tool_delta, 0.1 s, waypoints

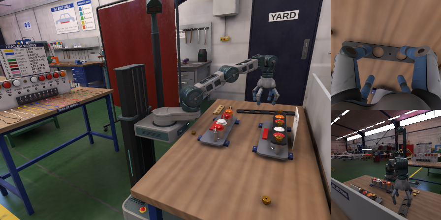R 635 433 1224, -1 100 1, 57 1 -82, 105, tips 0 -62 158, 62 0 158, 0 62 157, -62 0 157. Base. Camera 524, -2 35 94, 100 7 0

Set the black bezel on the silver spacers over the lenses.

R505503505499500513501t500500500i501500500m500501500r500500500 B500500500
